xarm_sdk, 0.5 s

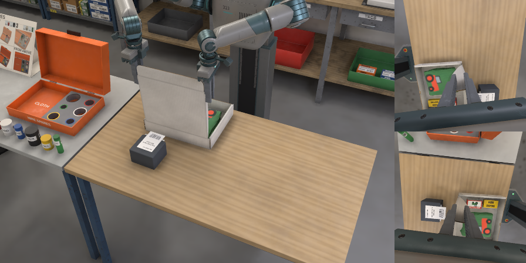R 665 -231 1090, -1 -1 -100, -100 5 1, 21. L 658 103 1090, -1 1 -100, 99 10 -1, 20. Base. Camera 1958 737 2183, -66 -35 -66, -45 89 -3
right.set_servo_cartesian([665.3, -230.9, 1089.8, 179.4, -0.5, -93.0])
right.set_gripper_position(139)
left.set_servo_cartesian([657.9, 103.1, 1090.1, -179.4, -0.5, 95.8])
left.set_gripper_position(136)
base.move(0.0, 0.0, 0.0)

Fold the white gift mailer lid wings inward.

right.set_servo_cartesian([664.5, -231.5, 1089.6, 179.6, -0.8, -91.9])
right.set_gripper_position(135)
left.set_servo_cartesian([657.4, 103.5, 1089.1, -179.5, -0.8, 94.9])
left.set_gripper_position(135)
base.move(0.1, 0.1, 0.0)
